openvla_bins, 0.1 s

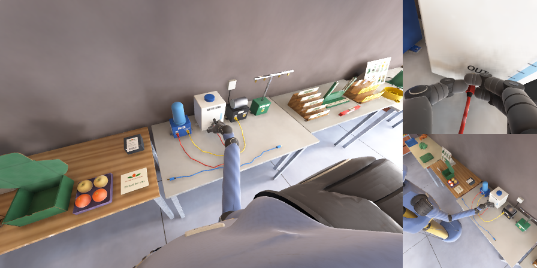R 97 -68 1161, -25 -19 95, 83 -54 12, 1, tips 0 -15 159, 15 -1 157, -15 19 162. Base. Head -24 49. Camera 890, 0 -65 -76

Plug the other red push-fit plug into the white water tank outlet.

129 129 127 128 127 127 22 128 126 128 128 133 128 128 130 128 128 128 128 128 128
